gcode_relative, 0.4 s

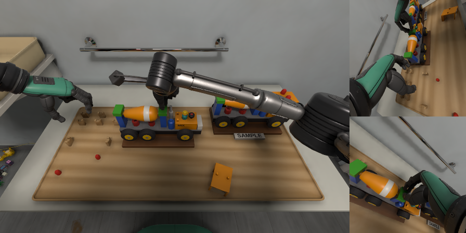R 504 41 915, 0 0 -100, 100 -1 0, 6, tips 16 36 124, 23 58 125, 6 58 125, -10 40 66, -22 39 59. L 443 300 939, 0 1 -100, -54 84 0, 59, tips 15 -10 124, 23 -83 125, 6 -83 125, -10 -40 66, -21 -40 59. Base. Head 0 43. Camera 135 0 1293, 64 0 -77, 0 -100 0

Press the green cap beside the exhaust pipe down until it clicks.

T1 G91 G1 X-0.7 Y0.4 Z-11.5 A0.0 B0.0 C0.0 S9.5
T1 M100 (ring) 1.0 0.0 0.9
T2 G91 G1 X0.0 Y0.0 Z0.0 A0.0 B0.0 C0.0 S58.2
